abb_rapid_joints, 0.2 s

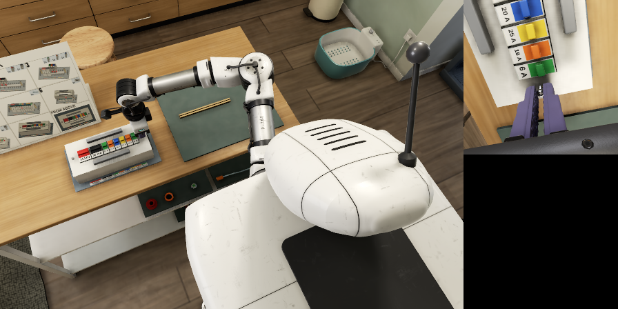R joints 26 103 -102 104 -80 75 -15, 695 209 91, 0 0 -100, 100 1 0, 8. Torso joints 645. Base. Camera 74 230 1118, 38 -24 -89, -40 -91 8
MoveAbsJ [25.6,103.1,-102.1,103.5,-79.6,75.4,-15.4], vmax, fine, tool0;
g_MoveTo 7.9;
Set_torso [644.5];
Set_base [0.0,0.0,0.0];

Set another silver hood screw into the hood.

MoveAbsJ [25.4,102.7,-102.7,103.5,-80.2,75.0,-15.3], vmax, fine, tool0;
g_MoveTo 0.0;
Set_base [-0.1,0.0,0.0];
